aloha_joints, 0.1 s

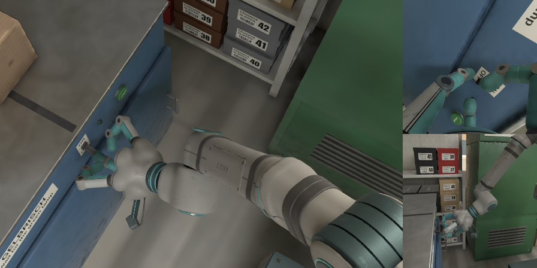R joints -66 26 77 44 132 27 -149, 171 679 651, 0 82 -57, 0 57 82, 18, tips 0 0 179, 25 14 132, -25 14 132. Camera -30 365 1695, 32 13 -94, 49 -87 4
[-1.147, 0.446, 1.346, 0.762, 2.300, 0.476, -2.606, 0.10, 0.000, 0.000, 0.179, 0.025, 0.014, 0.132, -0.025, 0.014, 0.132]

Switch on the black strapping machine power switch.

[-1.153, 0.442, 1.331, 0.765, 2.289, 0.463, -2.588, 0.10, 0.000, 0.000, 0.178, 0.025, 0.014, 0.133, -0.025, 0.014, 0.133]
